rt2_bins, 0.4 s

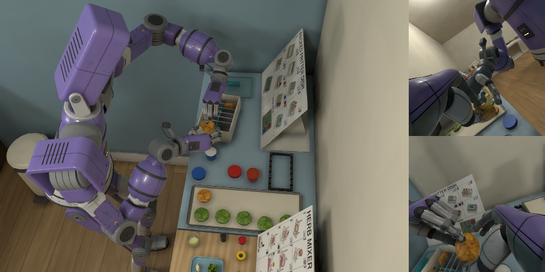R 378 145 161, 19 84 -50, 98 -21 1, 63, tips 15 8 125, 24 86 126, 6 86 126, -10 40 66. L 384 179 185, -11 -49 -87, 19 85 -50, 1, tips 15 -36 125, 16 -60 126, 6 -44 70, -10 -41 62. Base. Camera 512 -770 1395, -9 58 -81, 100 5 -8

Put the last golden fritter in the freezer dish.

0 148 90 119 87 138 133 86 128 128 128 128 128 128 128 128 128 128 128 128 138 150 132 147 125 127 255 128 128 128 128 128 128 128 128 128 128 128 128 128 128 128
